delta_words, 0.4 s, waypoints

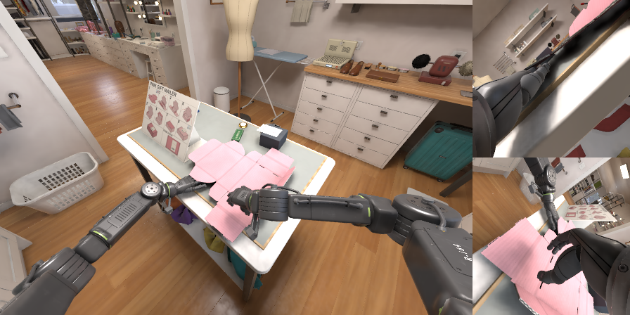R 13 513 308, 6 97 23, -79 -10 61, 44, tips 13 11 104, 20 68 105, 6 68 105, -9 34 55, -18 33 50. L -171 627 457, 37 88 29, -69 47 -55, 22, tips 46 -87 62, 22 -120 81, 4 -124 91, -15 -121 82, -34 -104 70. Base. Head 0 43. Camera 1402, 0 68 73, 100 0 0

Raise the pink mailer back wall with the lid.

R left 23 down 60 near 8 tipaway 2 tipright 4 open 1t500500500i500500499r500500500l500500500 L right 0 tipaway 0 open 1i501500501m500496495r500499499l500500501 B500500500
